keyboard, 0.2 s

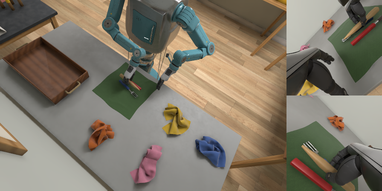R 10 940 621, 0 100 0, -63 1 -78, 17, tips 16 30 124, 22 62 125, 4 62 125. L 247 910 609, 2 100 4, 61 -4 79, 96, tips 15 12 123, 21 -106 124, 4 -106 125. Base. Camera 1792, 10 87 48, 99 -12 0

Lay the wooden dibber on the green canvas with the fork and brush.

R> d3 f6 s2 x15
